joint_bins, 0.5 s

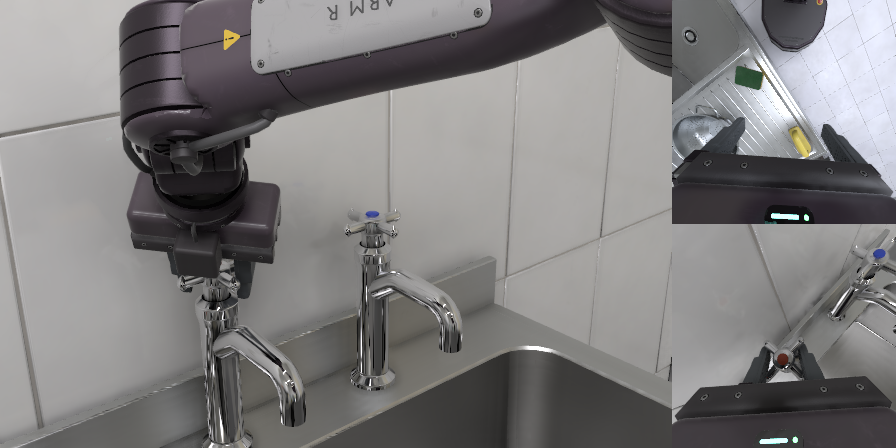R joints -56 137 7 48 -55 21 11, 538 -730 1068, 6 -56 -82, -99 6 -11, 39. L joints 153 -11 -144 78 -26 72 -168, 511 -37 1217, 0 0 -100, 0 100 0, 110. Torso joints 754. Camera 428 -48 1385, 1 -93 -36, -100 0 -2

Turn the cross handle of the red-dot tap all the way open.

165 109 115 165 156 109 87 69 128 128 128 128 128 128 128 255 128
